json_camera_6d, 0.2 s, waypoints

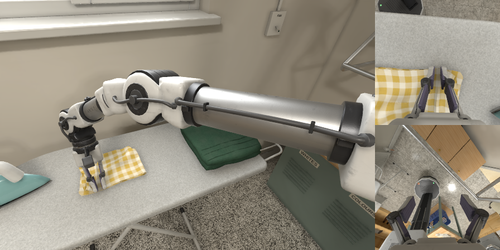R 890 -128 414, -4 77 64, 94 26 -24, 96. L -278 188 627, 15 94 31, -89 26 -36, 13. Camera 1461, 4 -76 -64
{"right": {"position": [0.890, -0.128, 0.414], "rotation": [0.352, -0.590, 0.727, 0.935, 0.257, -0.244], "gripper": 0.096}, "left": {"position": [-0.278, 0.188, 0.627], "rotation": [0.423, 0.224, -0.878, -0.894, 0.260, -0.364], "gripper": 0.013}}

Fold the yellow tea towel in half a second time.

{"right": {"position": [0.889, -0.128, 0.412], "rotation": [0.351, -0.590, 0.727, 0.935, 0.256, -0.244], "gripper": 0.096}, "left": {"position": [-0.281, 0.191, 0.624], "rotation": [0.423, 0.233, -0.876, -0.895, 0.260, -0.363], "gripper": 0.013}}
